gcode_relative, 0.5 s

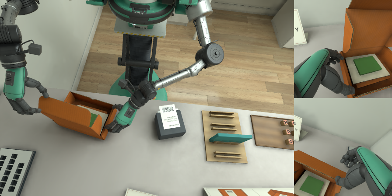R 590 -282 1130, 2 27 -96, 98 -20 -4, 41, tips 15 20 124, 21 74 125, 4 76 125, -13 79 121, -28 80 109. L 548 -76 934, -12 -63 -77, -99 15 4, 84, tips 16 3 124, 21 -96 125, 4 -96 125, -13 -97 122, -27 -95 107. Base. Camera 815 67 1689, -45 1 -89, -9 99 6

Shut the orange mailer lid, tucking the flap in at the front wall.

T1 G91 G1 X43.4 Y64.6 Z2.9 A-12.6 B4.3 C-0.4 S47.4
T1 M100 (thumb) 0.2 -1.2 0.7
T1 M100 (index) 0.0 1.5 -0.2
T1 M100 (middle) 0.0 1.1 0.0
T2 G91 G1 X0.3 Y0.3 Z-5.8 A0.1 B0.2 C0.0 S82.9
T2 M100 (thumb) -3.0 -0.9 0.0
